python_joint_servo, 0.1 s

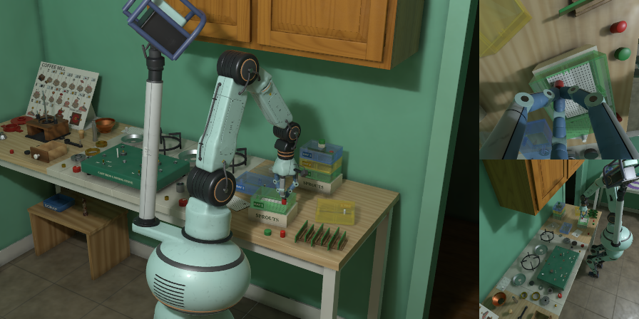R joints 14 5 131 5 35 -153, 310 -84 92, 0 0 -100, -71 71 0, 0, tips 0 -7 146, 7 4 146, -7 4 146. Torso joints 212. Base. Camera -1469 -986 1116, 78 48 -41, 52 -85 0
arm.servo_j([0.253, 0.084, 2.288, 0.080, 0.603, -2.673])
arm.gripper.move(0.000)
arm.move_thumb(0.000, -0.007, 0.146)
arm.move_index(0.007, 0.004, 0.146)
arm.move_middle(-0.007, 0.004, 0.146)
torso.move(0.212)
base.move(0.000, 0.000, 0.000)

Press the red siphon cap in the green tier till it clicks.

arm.servo_j([0.264, 0.035, 2.276, 0.077, 0.665, -2.662])
arm.gripper.move(0.014)
arm.move_thumb(0.000, -0.017, 0.147)
arm.move_index(0.014, 0.008, 0.147)
arm.move_middle(-0.015, 0.008, 0.147)
